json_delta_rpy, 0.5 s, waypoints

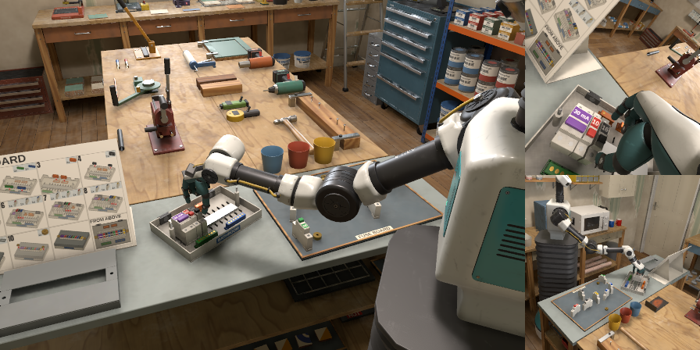R 683 -256 90, 5 11 -99, 93 -37 0, 38, tips 15 10 124, 15 82 125, 7 44 71, -10 40 63, -21 39 57. Base. Camera 136 598 812, 32 -79 -53, -93 -37 -1

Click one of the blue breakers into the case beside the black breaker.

{"arm": {"position": {"x": -104.1, "y": -92.4, "z": 18.3}, "rotation": {"roll": -2.4, "pitch": 0.9, "yaw": 32.7}, "thumb": {"thumb_x": 0.2, "thumb_y": 0.0, "thumb_z": 0.0}, "index": {"index_x": 0.0, "index_y": 0.3, "index_z": 0.0}, "middle": {"middle_x": 0.0, "middle_y": -0.4, "middle_z": 3.5}, "ring": {"ring_x": 0.0, "ring_y": -0.2, "ring_z": 2.7}, "little": {"little_x": 0.0, "little_y": 0.0, "little_z": 2.0}}, "base": {"forward": 0.2, "left": 0.1, "turn_left": 0.0}}
